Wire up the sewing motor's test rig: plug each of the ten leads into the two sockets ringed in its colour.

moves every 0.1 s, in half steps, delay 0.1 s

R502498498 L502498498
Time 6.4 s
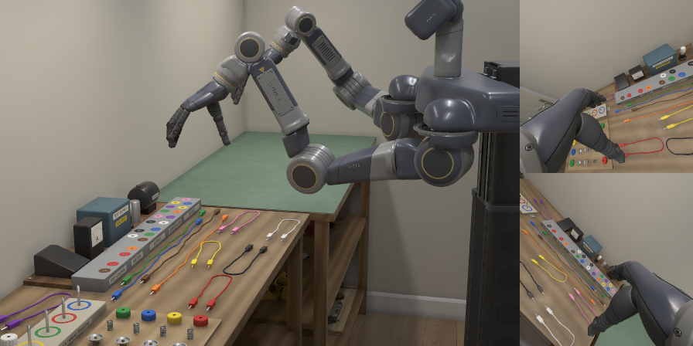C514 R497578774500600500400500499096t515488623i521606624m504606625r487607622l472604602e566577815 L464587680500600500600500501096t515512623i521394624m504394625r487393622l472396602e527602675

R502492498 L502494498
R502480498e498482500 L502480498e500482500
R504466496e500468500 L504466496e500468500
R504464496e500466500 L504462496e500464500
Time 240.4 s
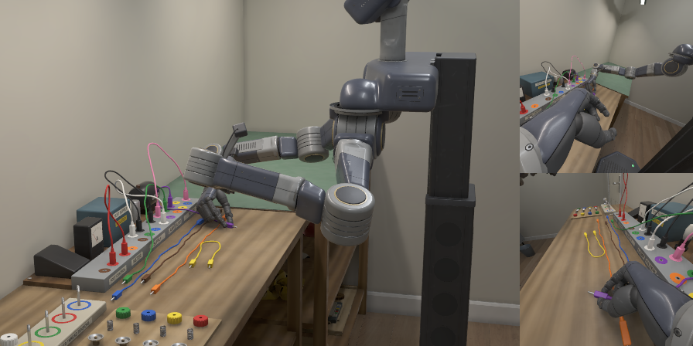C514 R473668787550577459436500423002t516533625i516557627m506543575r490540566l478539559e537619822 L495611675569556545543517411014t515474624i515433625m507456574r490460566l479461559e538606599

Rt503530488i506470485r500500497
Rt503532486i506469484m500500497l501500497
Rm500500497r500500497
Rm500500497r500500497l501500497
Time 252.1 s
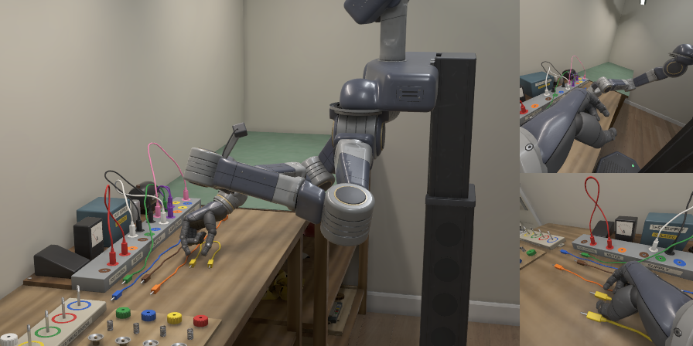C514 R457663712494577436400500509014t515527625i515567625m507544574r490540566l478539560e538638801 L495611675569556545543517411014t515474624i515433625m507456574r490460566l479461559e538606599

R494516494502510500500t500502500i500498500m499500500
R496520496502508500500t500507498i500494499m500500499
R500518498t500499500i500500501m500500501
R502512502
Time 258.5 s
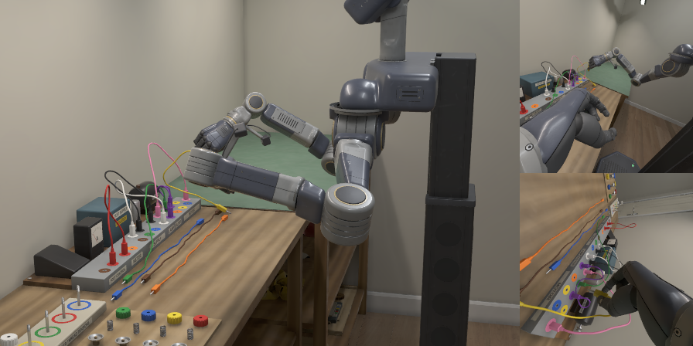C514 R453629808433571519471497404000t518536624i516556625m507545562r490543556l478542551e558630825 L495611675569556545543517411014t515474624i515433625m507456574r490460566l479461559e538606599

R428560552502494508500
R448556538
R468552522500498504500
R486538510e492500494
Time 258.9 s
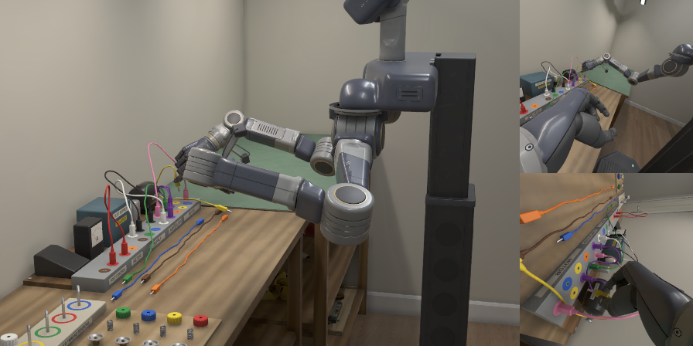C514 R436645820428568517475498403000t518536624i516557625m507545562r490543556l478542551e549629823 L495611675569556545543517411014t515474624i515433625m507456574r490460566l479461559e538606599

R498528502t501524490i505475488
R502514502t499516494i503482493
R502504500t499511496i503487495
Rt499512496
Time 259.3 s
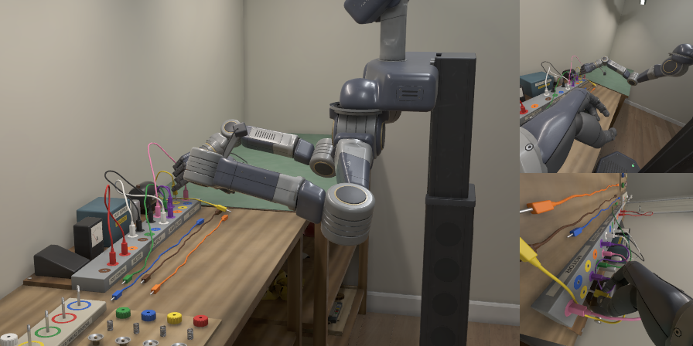C514 R435651820428567516476497403000t517536624i516557626m507545562r490543556l478542551e548629821 L495611675569556545543517411014t515474624i515433625m507456574r490460566l479461559e538606599

hold
R502498500i501486495
hold
hold
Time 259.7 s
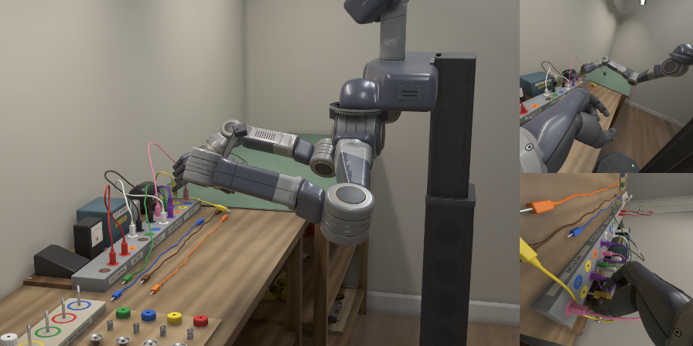C514 R435651820428567516476497403001t515535624i517557625m507545562r490543556l478542551e548629821 L495611675569556545543517411014t515474624i515433625m507456574r490460566l479461559e538606599

hold
Rt502513496i502487495
hold
hold
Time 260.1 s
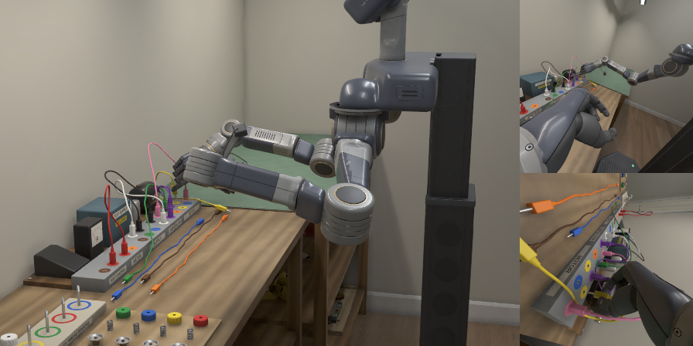C514 R435651820428567516476497403001t515535624i516557625m507545562r490543556l478542551e548629821 L495611675569556545543517411014t515474624i515433625m507456574r490460566l479461559e538606599

R502502500500500506500
R504504500500500512500
R504506502500500512500
R504506500500500510500
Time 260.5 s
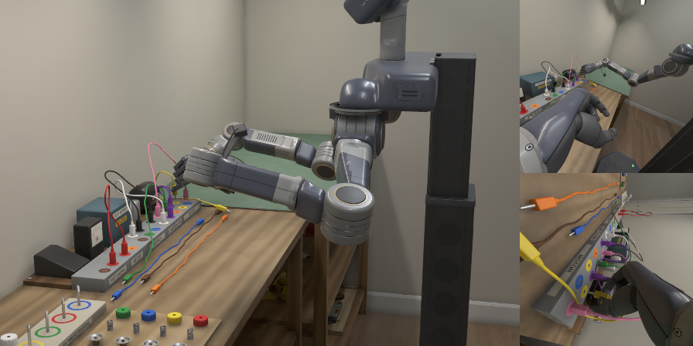C514 R435651820425564517476496403001t515535624i516556625m507545562r490543556l478542551e550631820 L495611675569556545543517411014t515474624i515433625m507456574r490460566l479461559e538606599

R502506500500502508500
R502506500
R502508500t503514495
R504510500
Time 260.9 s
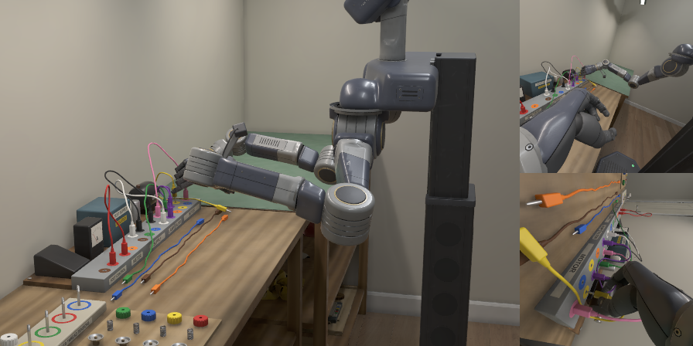C514 R435653821422560517475495403001t515535624i516556625m507545562r490543556l478542551e552634818 L495611675569556545543517411014t515474624i515433625m507456574r490460566l479461559e538606599

R506506500
R506502502
hold
hold
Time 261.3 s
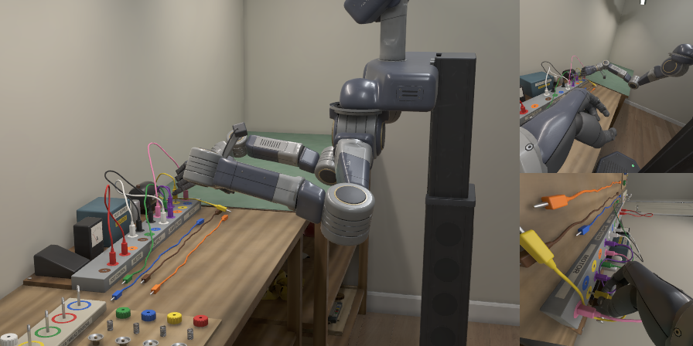C514 R436654821422560517475495403001t516535624i516557625m507545562r490543556l478542551e552635818 L495611675569556545543517411014t515474624i515433625m507456574r490460566l479461559e538606599

hold
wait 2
R502502502498498482500t503519493i504481492
R498506502496498464500t503522492i504478490
R496508504496498458500
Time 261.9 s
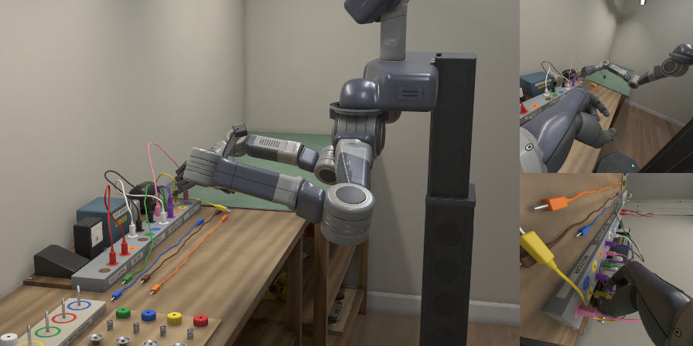C514 R436654821425564516475496403001t516535624i518557626m507545562r490543556l478542551e551633819 L495611675569556545543517411014t515474624i515433625m507456574r490460566l479461559e538606599

R498510506498500460500t504524490i500475487
R500510508500500476500t505523491i502476488
R504514510500500492500t506526489i504473487
R506518512t506531486i507469484
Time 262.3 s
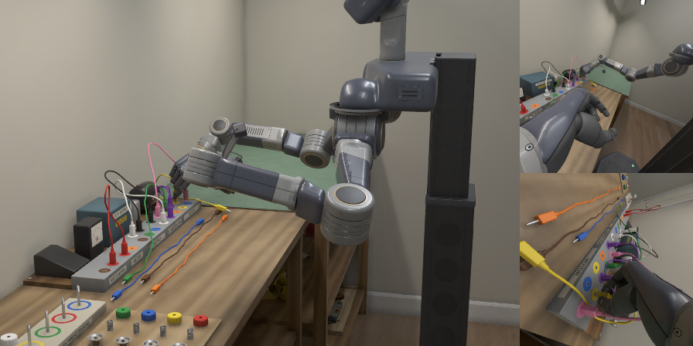C514 R435656821443581514476500403000t515536624i517557625m507545562r490543556l478542551e541622822 L495611675569556545543517411014t515474624i515433625m507456574r490460566l479461559e538606599

R506524514t506534482i508465480
R506530516t507537479i509461475
R506532518t508540476i510457471
R506526516t509540475i512454467
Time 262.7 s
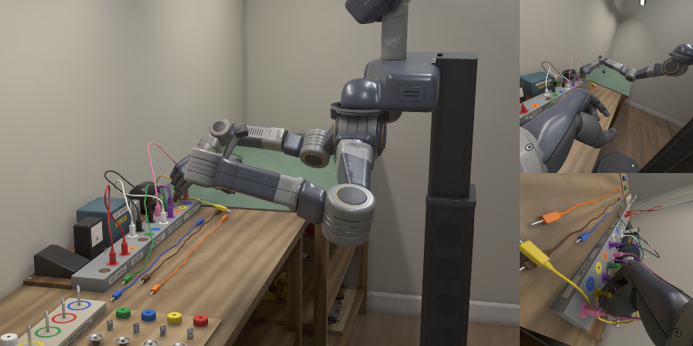C514 R436658822444582514476500403000t515539623i516559626m507545562r490543556l478542551e540622822 L495611674569556545543517412014t515474624i515433625m507456574r490460566l479461559e538606599

Rt507539475i511453468
hold
hold
hold
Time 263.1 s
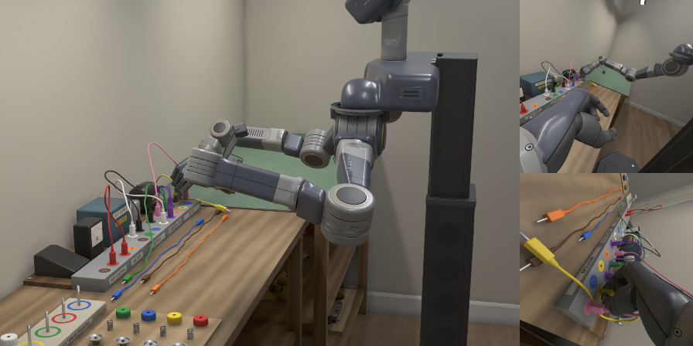C514 R436659823443581513476499403000t513545621i515564626m507545562r490543556l478542551e540623822 L495611675569556545543517411014t515474624i515433625m507456574r490460566l479461559e538606599

hold
Rt507530482i510452473m500500501r500500501l500499501
R504518504t505513493i506469487m500500503r500498503l501498504
R502514500t503491502i502492498m500500506r500499505l501498506
R500508496500500500500t502484503i500501499m500499507r500498505
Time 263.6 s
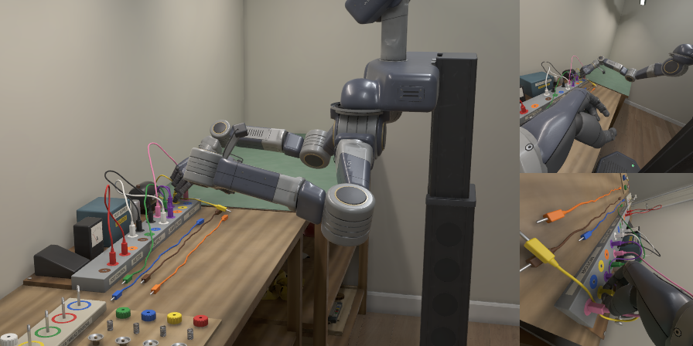C514 R436659822444582513476499403000t513543621i515564626m507545564r490542558l478540553e541623822 L495611675569556545543517411014t515474624i515433625m507456574r490460566l479461559e538606599

R502502494t503483504i500503500r500499505
R504494492t503485503r500500502l500500502e506500504
R510480494500500502500t504487502m500500502r500500502e512498510
R520466496t504490501m500500502r500500502l500500502
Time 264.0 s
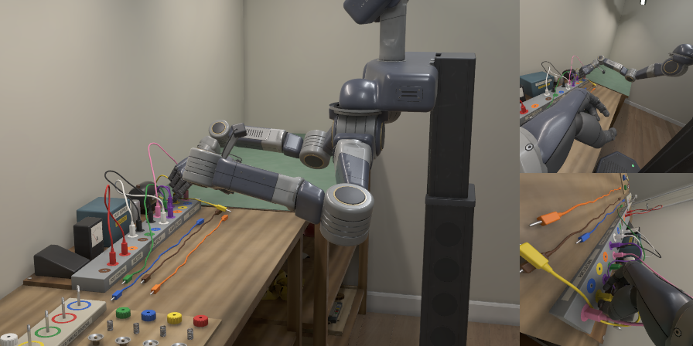C514 R436658820444582514476500403012t514528624i515566625m507544570r490541563l478540557e541623822 L495611675570556545543517411014t515474624i515433625m507456574r490460566l479461559e538606599

R528450494498500500500
R532436492498504498500t501496500i500501500m499500502r500500502
R532422490494510488500t499503500
R532414488490516476500t498506500m500500502l501499501
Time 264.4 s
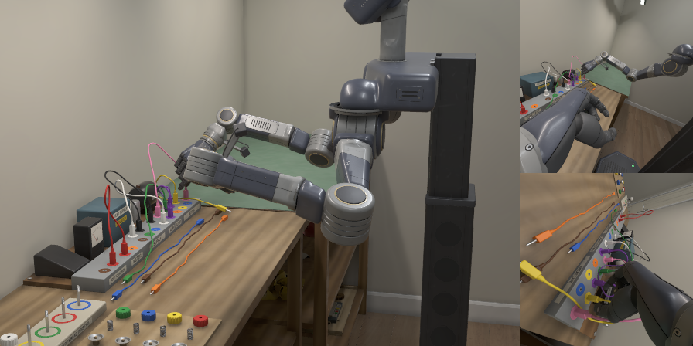C514 R442646819446583514474499404020t517520625i515566626m506544573r490541565l478540559e545623825 L495611675569556545543517411014t515474624i515433625m507456574r490460566l479461559e538606599

R536412486484522468500e488446526
R544416484480526464500t499503499m500500501
R554424482478526464500
R562430478474526464500
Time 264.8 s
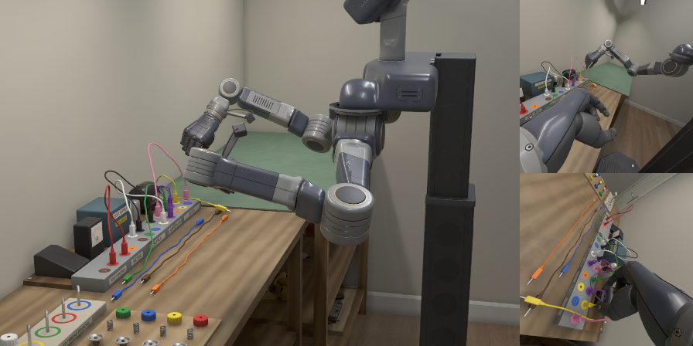C514 R451628816470595510457496410014t515526625i515567626m506544574r490541566l479539560e544613831 L495611675569556545543517411014t515474624i515433625m507456574r490460566l479461559e538606599

R570438476472526464500
R576446476472526466500e520486516
R582452474470526468500e530496516
R586460474468526470500
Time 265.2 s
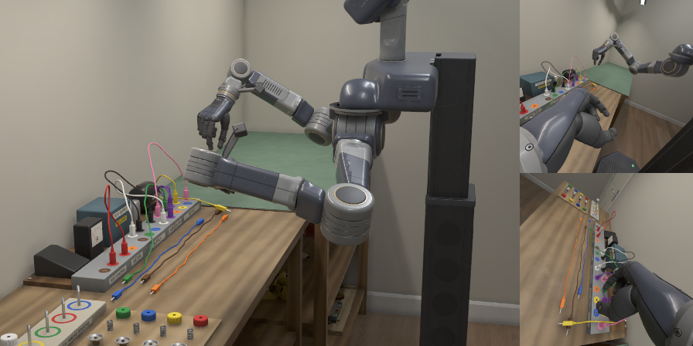C514 R468615810496600494439493421014t515526624i515567626m506544574r490541566l479539560e546608834 L495611675569556545543517411014t515474624i515433625m507456574r490460566l479461559e538606599

R586468474466526470500
R586474474464524472500e548530504
R584482476462524476500e568526508
R582490478460524478500e574534502
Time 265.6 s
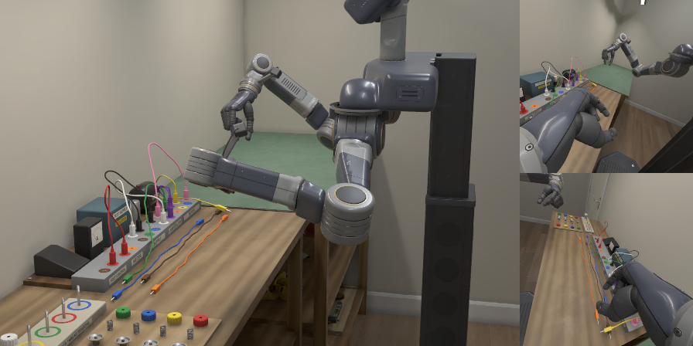C514 R487608803513594468423489437014t515526624i515567626m506544574r490541566l479539560e556612836 L495611675569556545543517411014t515474624i515433625m507456574r490460566l479461559e538606599

R576496478460524480500
R570502480458522482500
R560510484458522484500
R550518488460520486500
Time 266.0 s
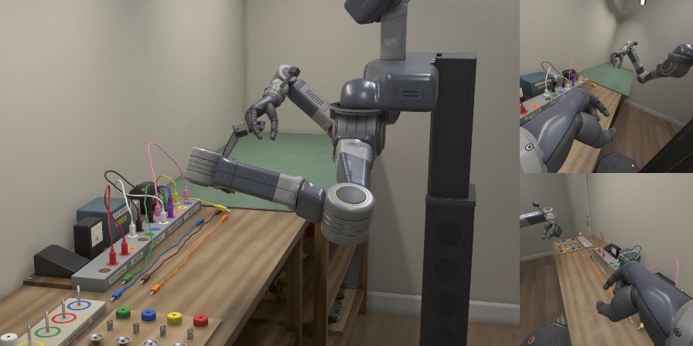C514 R504608798517577438411485457014t515526624i515567626m506544574r490541566l479539560e571623833 L495611675569556545543517411014t515474624i515433625m507456574r490460566l479461559e538606599

R538520492466518490500
R528520494472514492500
R516512496482508496500
R506506498492502498500
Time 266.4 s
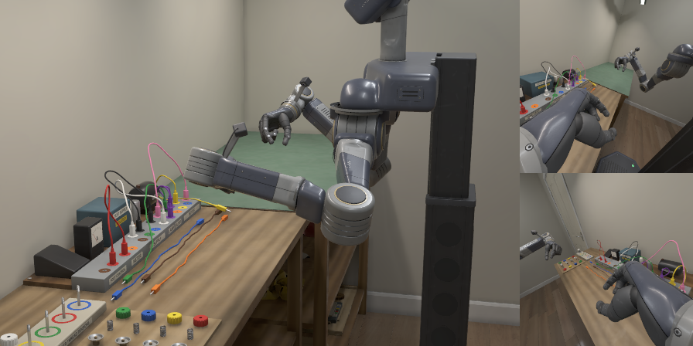C514 R511611795513558419405483472014t515526624i515567626m506544574r490541566l479539560e581637822 L495611675569556545543517411014t515474624i515433625m507456574r490460566l479461559e538606599

hold
hold
hold
hold
hold
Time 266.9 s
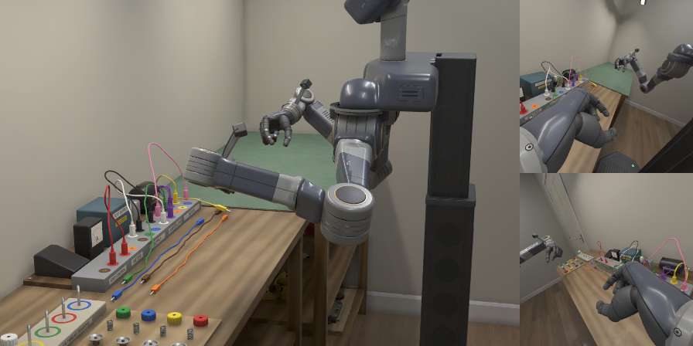C514 R511611795513556418405483473014t515526624i515567626m506544574r490541566l479539560e582638820 L495611675569556545543517411014t515474624i515433625m507456574r490460566l479461559e538606599

B500500497
B500499489
B501497476
R504500502 B501496464
B502495454
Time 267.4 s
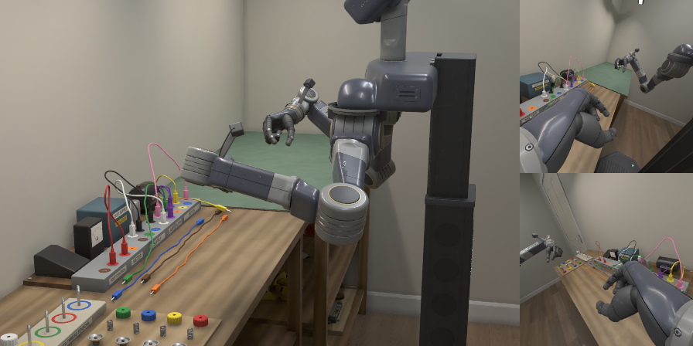C514 R514611798510557418404483476014t515526624i515567626m506544574r490541566l479539560e586638821 L494611678571556542540517410014t515474624i515433625m507456574r490460566l479461559e534606601

B502494444
B502493436
B502492431
B502492427
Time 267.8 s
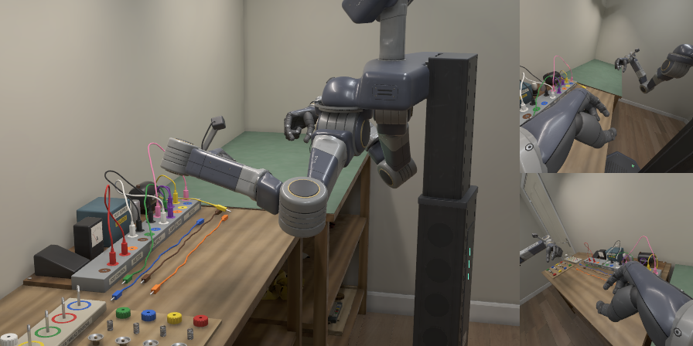C514 R526612809498556417402483490014t515526624i515567626m506544574r490541566l479539560e603638822 L489611694576556532527517405014t515474624i515433625m507456574r490460566l479461559e516606614

B502492425
B502492425
B502492427
B502492432
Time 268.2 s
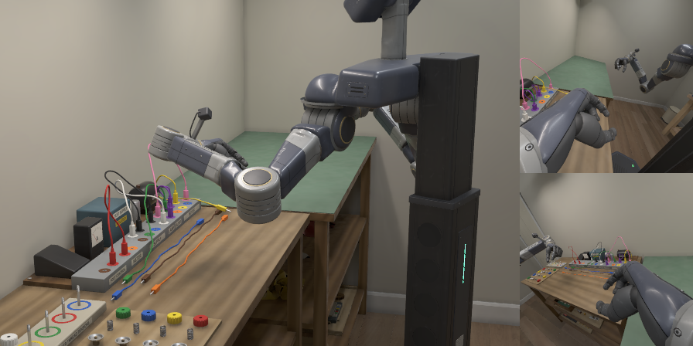C514 R552612825477556421403483515014t515526624i515567626m506544574r490541566l479539560e627638818 L488611723582556511502517401014t515474624i515433625m507456574r490460566l479461559e494606636

B502493439
B501494447
B501495456
B501496467
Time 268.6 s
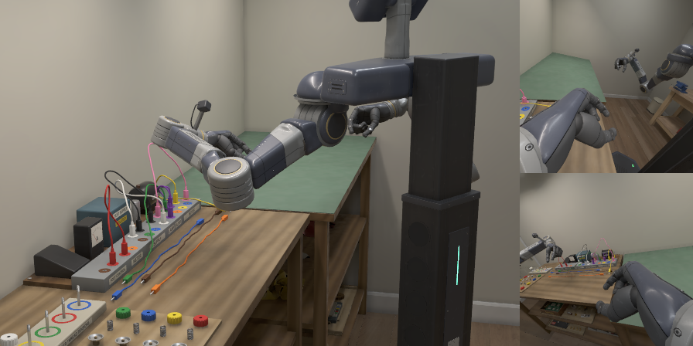C514 R574612832463556426407483534014t515526624i515567626m506544574r490541566l479539560e647638811 L491611745582556495483517403014t515474624i515433625m507456574r490460566l479461559e481606657

B501498479
B500499491
hold
hold
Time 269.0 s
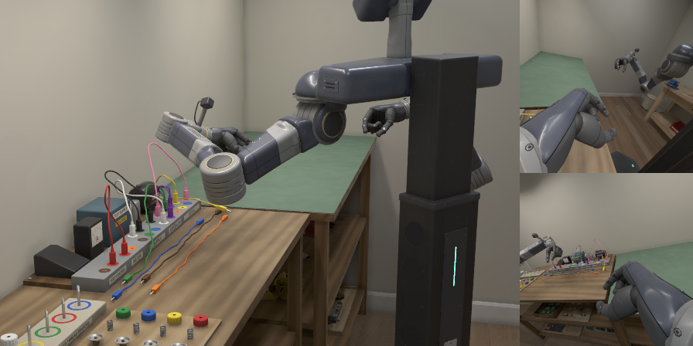C514 R583612834457556429410483540014t515526624i515567626m506544574r490541566l479539560e653638808 L494611752582556489476517404014t515474624i515433625m507456574r490460566l479461559e477606666

hold
hold
hold
L500502502
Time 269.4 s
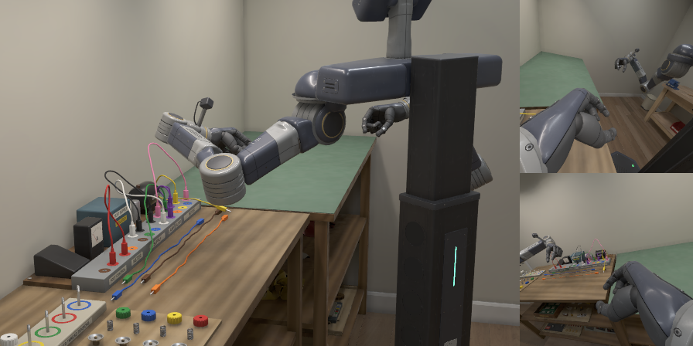C514 R583611834458556429410483540014t515526624i515567626m506544574r490541566l479539560e653638808 L493611752582556490476517404014t515474624i515433625m507456574r490460566l479461559e477606666

L498508506500500504500
L492524524500500510500
L484538546498500514500
L474548570498500516500e460494558
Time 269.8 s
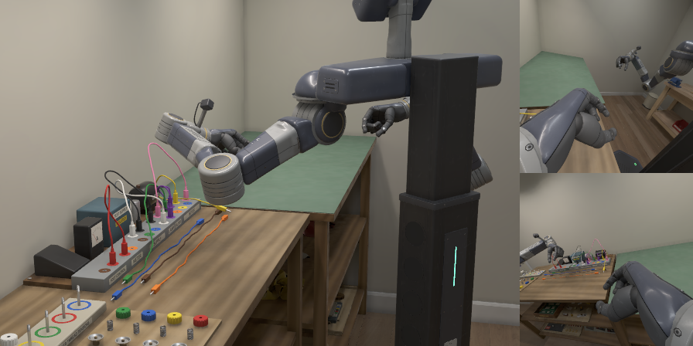C514 R583611834458556429410483540014t515526624i515567626m506544574r490541566l479539560e653638808 L492614754580559490476516404014t515474624i515433625m507456574r490460566l479461559e476606668

L466552590498500518500e454490574
L462552598498500520500e454490588
L460548600500500518500e460492594
L460544602500500518500e466488600
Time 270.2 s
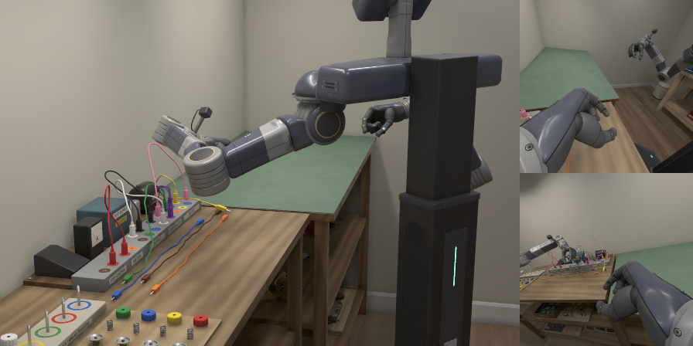C514 R582612834458556429410483540014t515526624i515567626m506544574r490541566l479539560e653638808 L484626773572569488474511404014t515474624i515433625m507456574r490460566l479461559e467605684

L460542602500500518500e474488604
L460544602500500518500e482488608
L460546602500500518500e492490612
L462550600500500520500e500486614
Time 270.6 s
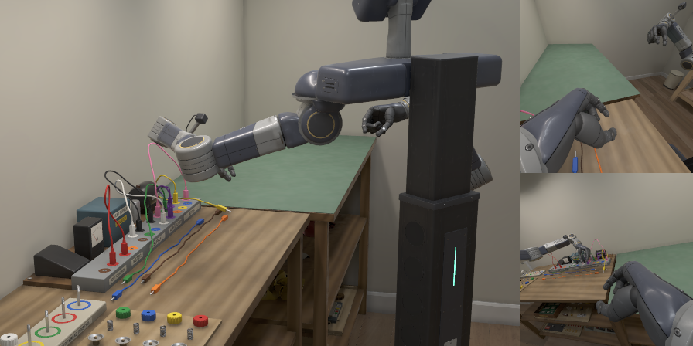C514 R583612834458556429410483540014t515526624i515567626m506544574r490541566l479539560e653638808 L475636796563577487471507404014t515474624i515433625m507456574r490460566l479461559e461603707

L464554592500502520500
L472560574500502520500
L480560552500500516500
L488550528500500510500
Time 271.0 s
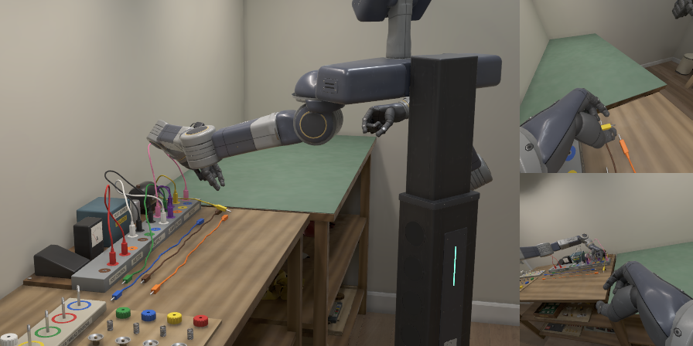C514 R583612834458556429410483540014t515526624i515567626m506544574r490541566l479539560e653638808 L467649816551585485469501405014t515474624i515433625m507456574r490460566l479461559e463601730

L496536510502500506500
L498522500
hold
L502500498
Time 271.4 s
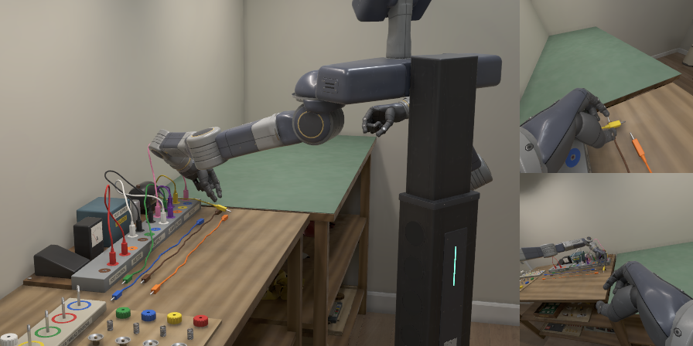C514 R583612834458556429410483540014t515526624i515567626m506544574r490541566l479539560e653638807 L465658820547587485469500405014t515474624i515433625m507456574r490460566l479461559e465604736

L502500498
hold
hold
hold
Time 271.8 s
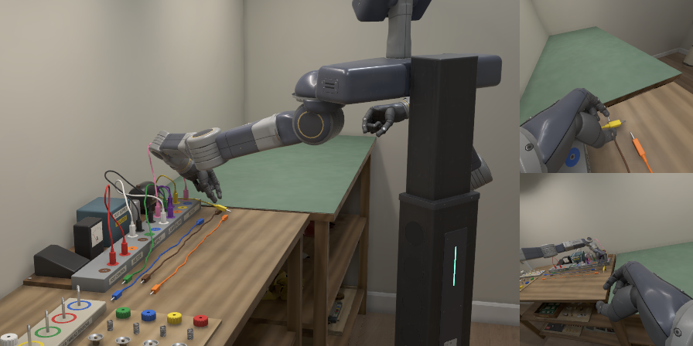C514 R583612834458556429410483540014t515526624i515567626m506544574r490541566l479539560e653638808 L465658820547587485469500405014t515474624i515433625m507456574r490460566l479461559e465604736

hold
hold
L500496496
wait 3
L504502498
L506506498500498498500t500499500i500499500
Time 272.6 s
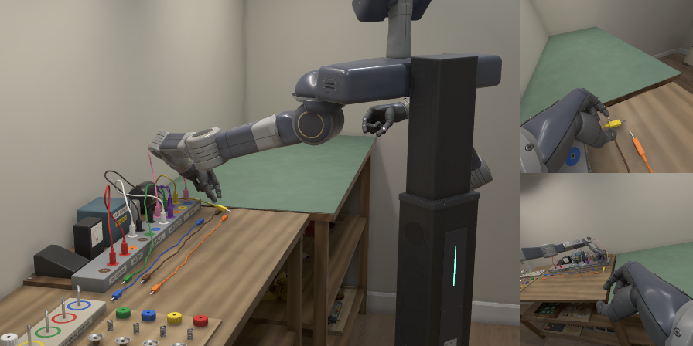C514 R583612834458556429410483540014t515526624i515567626m506544574r490541566l479539560e653638808 L464658820547587485469500405014t515474624i515433625m507456574r490460566l479461559e465604736

L510516500498496498500t500493499i500505499m500500499r500500499
L512526500498494496500t500498500i500502500m499500500r500499500
L510528500t500492498i501507498m500500499r500500499l500500499e506510508
L504524500t500502501i500499501m500500501r500500501l500501500
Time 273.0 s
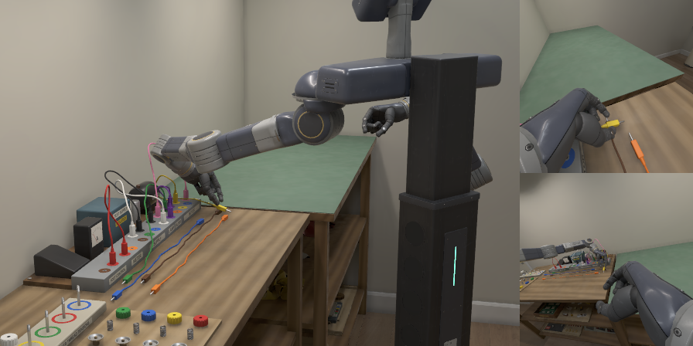C514 R583612834458556429410483540014t515526624i515567626m506544574r490541566l479539560e653638808 L466662820549586486472500404009t515470624i515436625m507456574r490460566l479461559e466606736

L502514498t500493499i500506499m500500499r500500499l500500499
L502508498t501487496i501512496m500500497r500500497l500500498
Lt500503500i500498500m500500501r499500500l500500501
Li499496501r500500501
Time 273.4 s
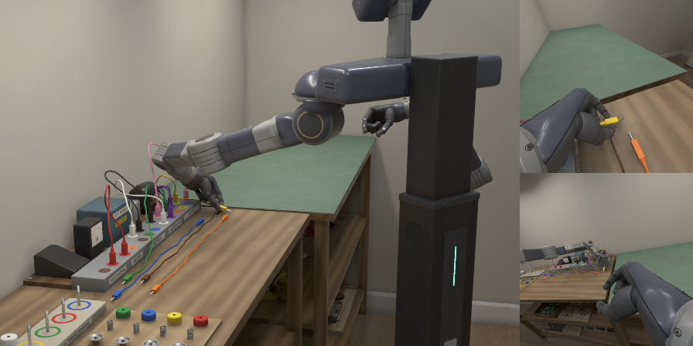C514 R583612834458556429410483540014t515526624i515567626m506544574r490541566l479539560e653638808 L467666821549586486472500404005t516467624i515438625m506456572r490460565l478461558e467607737

Lt500498499i500501500m500500502
Lt501485496i502513496m500500498r500499499l501499498
Lt502474491i504524491m500500497r500500497
Lt500500501i500501500m500500501r500500501l501500500
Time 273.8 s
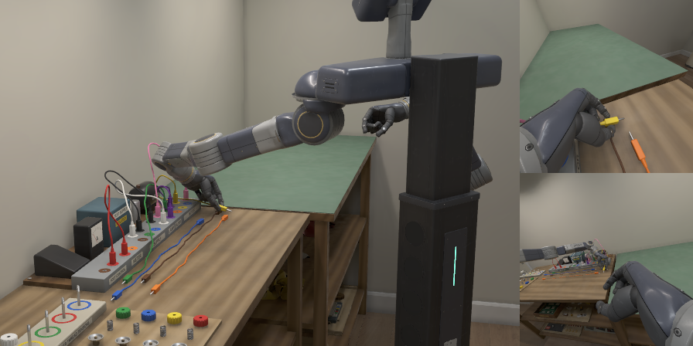C514 R583612834458556429410483540014t515526624i515567626m506544574r490541566l479539560e653638808 L467666821549586486472500404005t516467623i516438625m507456574r490460565l479461559e467607737

Lt501488497i502512497m499500500r500500499l500501500
Lt502478491i504523491m500500497r500499498l500500498
Lt503472488i505528488m500500497r500500497
Lm500500497r500500497
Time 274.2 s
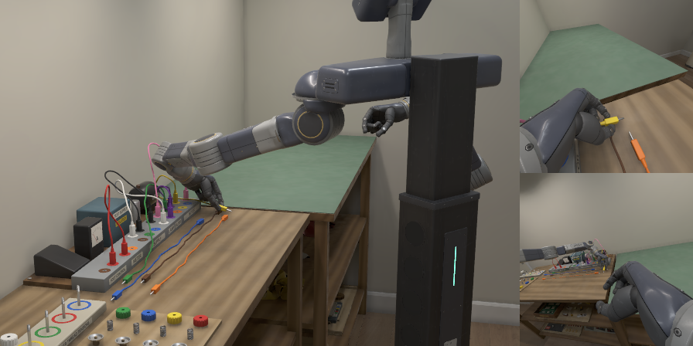C514 R583612834458556429410483540014t515526624i515567626m506544574r490541566l479539560e653638808 L467666821549586486472500404004t515467624i515439625m506456572r490459564l479461558e467607737

Lm500500497r500500497l501499498
Li505528487m500500497l501499498
Lm500500497r500500497l500499498
hold
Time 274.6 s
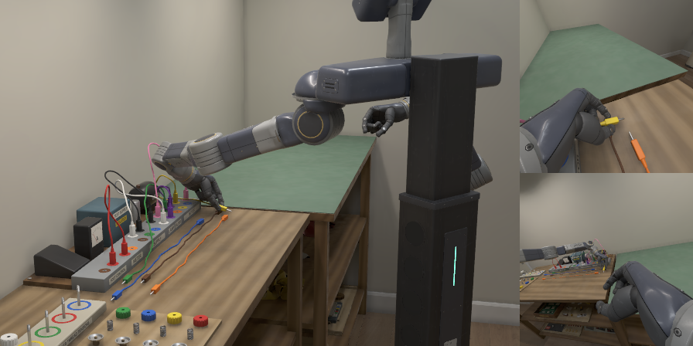C514 R583612834458556429410483540014t515526624i515567626m506544574r490541566l479539560e653638808 L467666821549586486472500404004t515467624i516439625m506456568r490459560l479460555e467607737

Lm500500497r500499497l500500498
hold
Lm500500497l500499498
hold
Lt502479492i504520492m500500501r500500501l500500501
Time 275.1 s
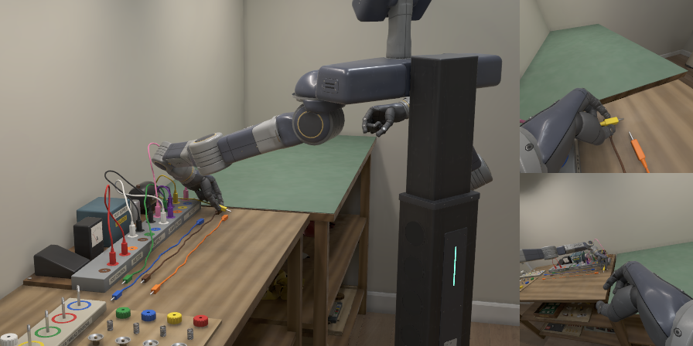C514 R583612834458556429410483540014t515526624i515567626m506544574r490541566l479539560e653638808 L467666821549586486472500404004t515467624i515439625m507456564r490459557l479459552e467607737

Lt500495498i501505498m500500507r500501504l500500503
Lt500506500i500495500r500501509l501502507
Lt500508500i498493500m500500504l500501504
Lt499508500i498492500m500500502
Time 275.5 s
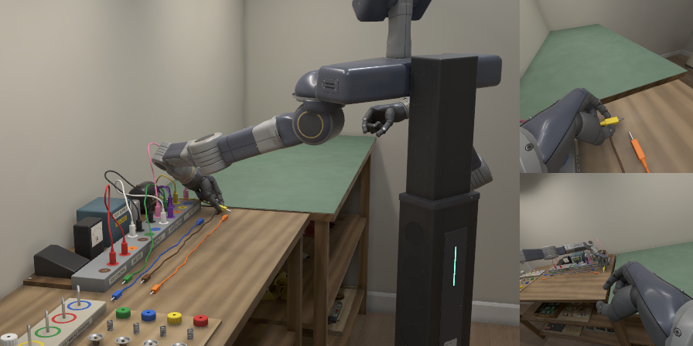C514 R583612834458556429410483540014t515526624i515567626m506544574r490541566l479539560e653638808 L467666821549586486472500404005t515467624i516439625m507457569r491460561l478459555e467607737

Lt500504500i499496500m500500502l500500502
Li500499500l501501503
Lt500499500i500501500m500500502
Lm499500502
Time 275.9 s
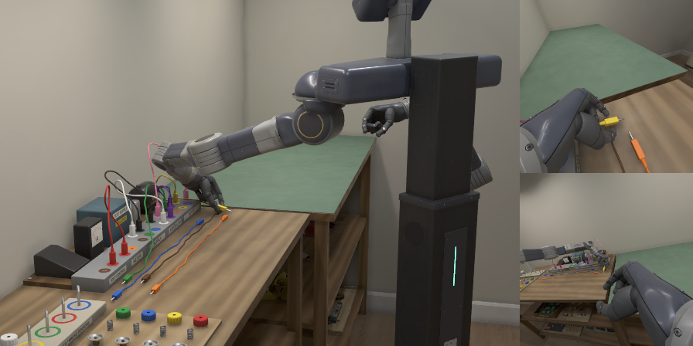C514 R583612834458556429410483540014t515526624i515567626m506544574r490541566l479539560e653638808 L467666821549586486472500404015t515474624i515432625m507456571r490460566l479461559e467607737

hold
L500496496m500500502
L500492496
L496486496
L494480496
